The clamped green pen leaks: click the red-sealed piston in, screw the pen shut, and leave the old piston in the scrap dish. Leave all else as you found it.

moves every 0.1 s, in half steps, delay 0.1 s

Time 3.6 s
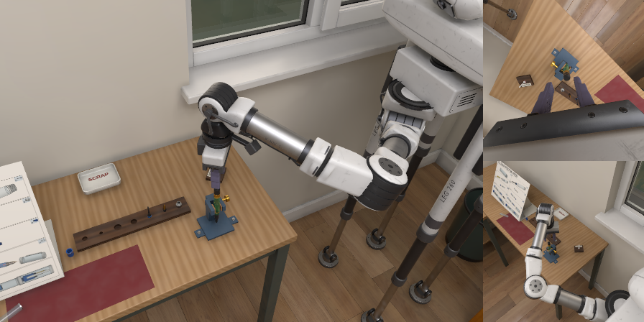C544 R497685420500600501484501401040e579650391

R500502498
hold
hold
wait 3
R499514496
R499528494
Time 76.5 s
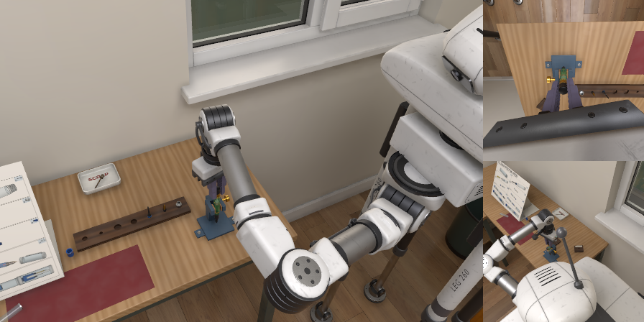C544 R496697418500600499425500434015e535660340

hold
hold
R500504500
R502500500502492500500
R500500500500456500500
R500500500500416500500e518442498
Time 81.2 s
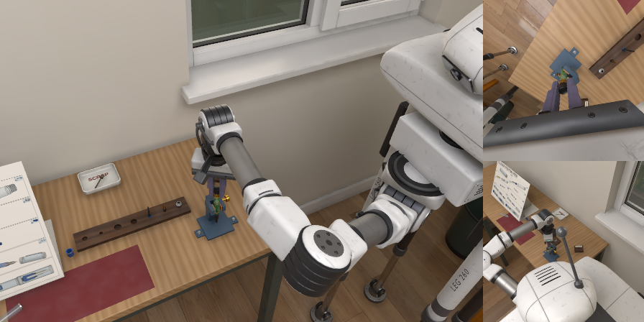C544 R496697418500600500402500522015e540644340

R498500500502610500500e488538498
R498500500502610500500
R498500500502610500500
R498500500502608500500e494516501
R498500500502608500500e500500500
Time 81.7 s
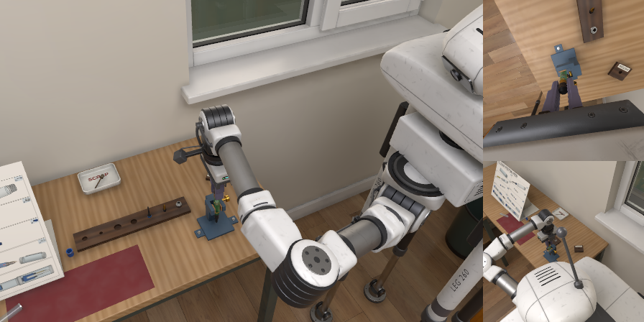C544 R496697418500600500467500595015e537653339

R498500502502610500500
R498500502502610500500e502494500
R498500502502610500500
R498500502502610500500e498506500
R498500502502610500500e502494500
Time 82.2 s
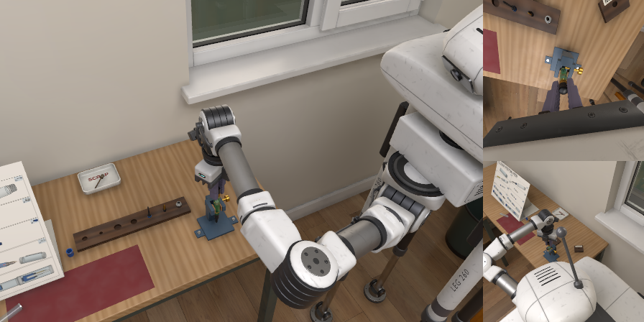C544 R496697418500600499563500578015e537654339

R498500502502610500500
R498500502502610500500e496512501
R498500502502610500500e500496502
R498500502502610500500
R498500502502610498500e500496502
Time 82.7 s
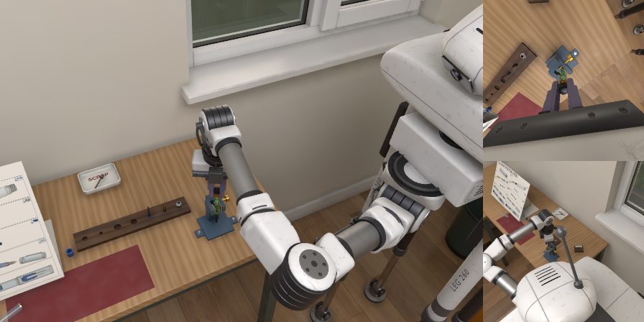C544 R496697418500600499599500488015e537654339

R498500502502610498500e500494502
R500500502502610500500
R500500502502610500500e500500500
R500500502500610500500e500492502
R500500502500610500500
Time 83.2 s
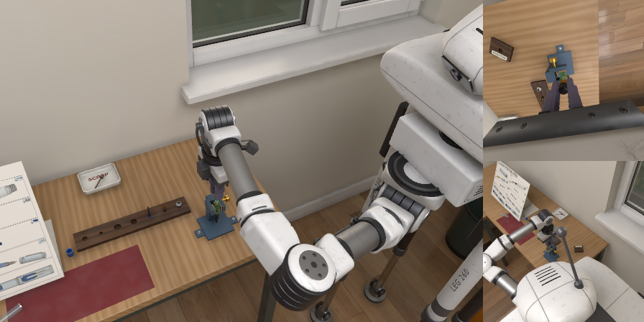C544 R496697418500600500542500409015e537654339

R500500502502610498500e500494502
R500500502502610498500
R500500502500610500500e496512501
R500500502500602500500
R500500502502564500500
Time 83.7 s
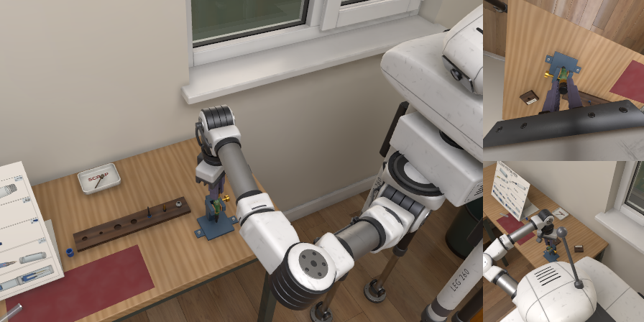C544 R496697418500600500445500416015e536655339

R500500502502524500500
hold
R500500500500500500500
R500500500500500500511
hold
hold
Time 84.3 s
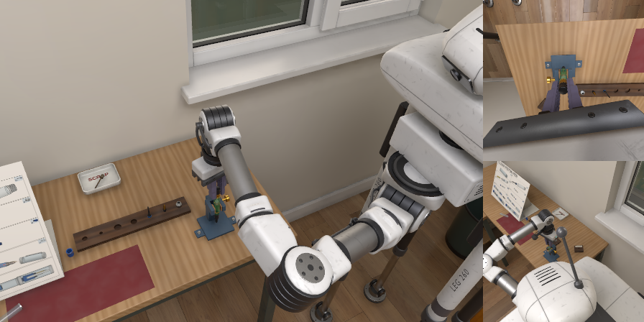C544 R496697418500600500424500436015e536657339

hold
hold
hold
R500500500500492500500
R500500500500456500500
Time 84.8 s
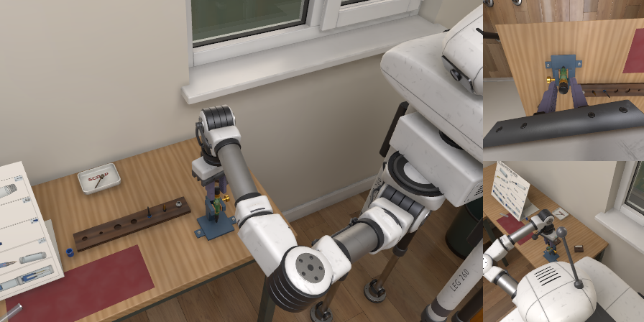C544 R496697418500600500425500434026e536657339

R500500500500414500500
R500500500500394500500
R500500500500390500500
R500500500500390500500
R500500500498390500500
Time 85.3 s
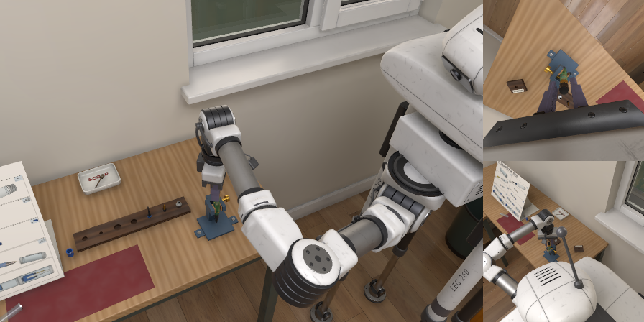C544 R496697419500600500496500400026e538652339

R500500500498390500500
R500500500500390500500
R500500498500390500500e506488499
R500500500500390500500
R500500502500390500500e500500500
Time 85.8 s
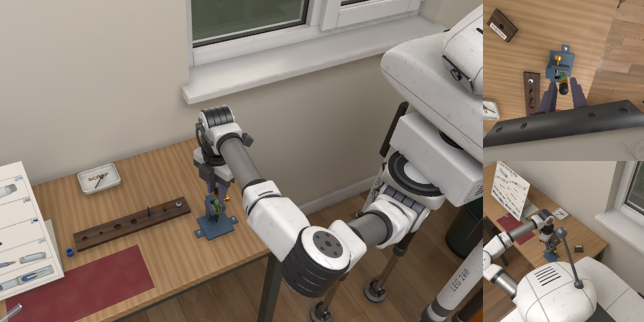C544 R496697418500600500583500444026e540644340

R500498500500390500500e500502500
R500500500500390500500e502498500
R500500500498390500500e500502498
R500500500498392500500
R500500500498392500500e498504500
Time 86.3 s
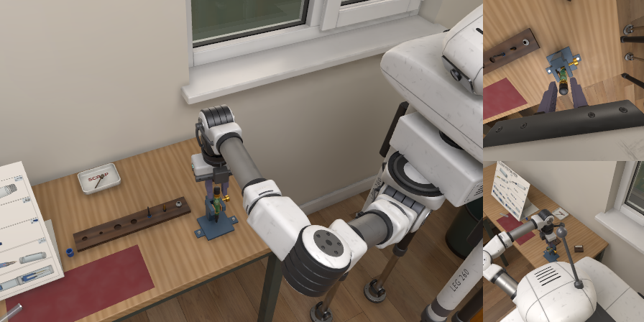C544 R496697419500600500591500541026e540643340

R500500500498390500500e500500500
R500502500500390500500e500504498
R500500500500390502500e502500498
R500500500500390502500e498508498
R500498500498390500500e498504500
